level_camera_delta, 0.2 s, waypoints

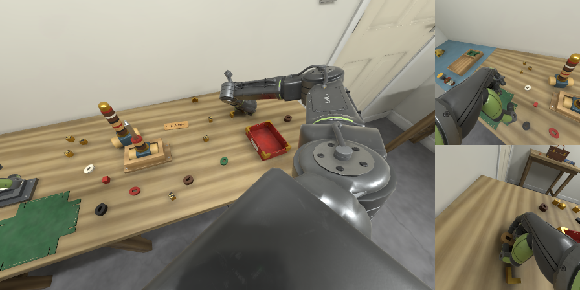R 131 544 622, -6 92 38, 98 0 18, 13, tips 17 26 106, 18 65 108, 6 44 73, -10 40 64, -21 40 58. L -436 312 156, 16 92 36, 91 0 -41, 30, tips 16 -16 107, 16 -78 107, 6 -43 74, -10 -40 66, -21 -39 60. Base. Head -41 53. Camera 548, 0 80 60, 100 0 0

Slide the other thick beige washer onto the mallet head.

R500500500500500500487t500506498i501492497m500500497r500500497l501500498 L500500500500500500501t500500500i500500500m500500500r500500500l500500500 B500500500
